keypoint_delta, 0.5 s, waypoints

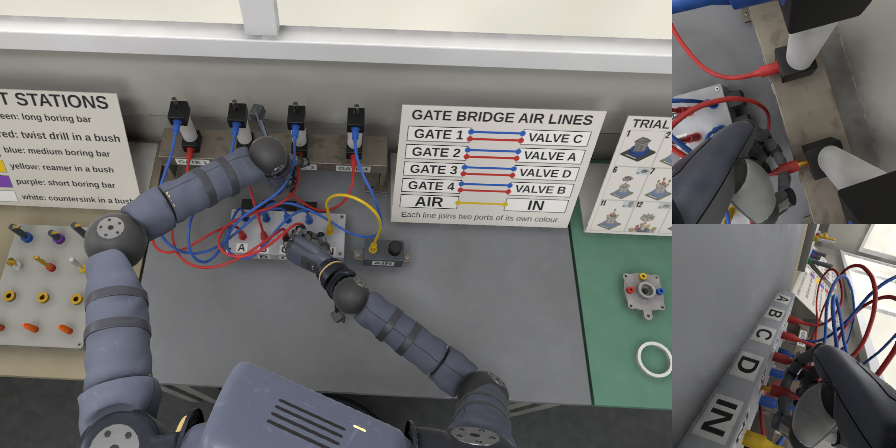R -68 1126 474, 4 42 91, -100 -6 7, 2, tips 17 35 106, 20 57 108, 6 46 62, -10 43 55, -22 42 51. L -80 1075 608, 65 65 39, 70 -72 3, 2, tips 17 -35 106, 18 -57 108, 7 -45 63, -10 -43 56, -22 -42 51. Base. Camera 1191, 0 92 40, 100 0 0

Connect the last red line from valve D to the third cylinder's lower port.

R500504500497500500506500499t502510495i500490495m500499500r500500500l500500500 L500500503497504500503497500t503484491i503515490m500500500r500500500l500500500
